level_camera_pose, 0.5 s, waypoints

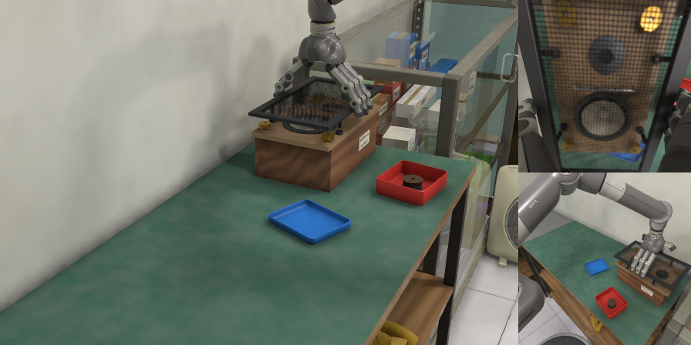R 146 525 1575, 0 100 0, 87 0 -49, 152, tips 0 -116 159, 30 113 163, 0 114 163, -30 113 163. Base. Camera 683, 0 41 91, 100 1 0
R537631644500600500587500451152t500500500i500500500m500500500r500500500 B500500500

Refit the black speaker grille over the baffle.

R537634643501600500587499450152t500527514i500486508m500485509r500485509
